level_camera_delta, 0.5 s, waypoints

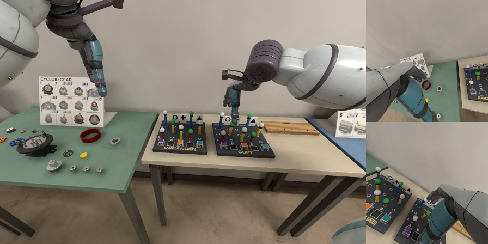R 206 306 534, -1 100 0, 7 0 100, 119, tips 22 -14 152, 33 130 154, 10 130 155. L -249 143 419, 0 100 0, 50 0 -86, 119, tips 22 14 152, 30 -130 154, 6 -130 154. Base. Camera 1351, 0 56 83, 100 0 0

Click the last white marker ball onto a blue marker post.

done
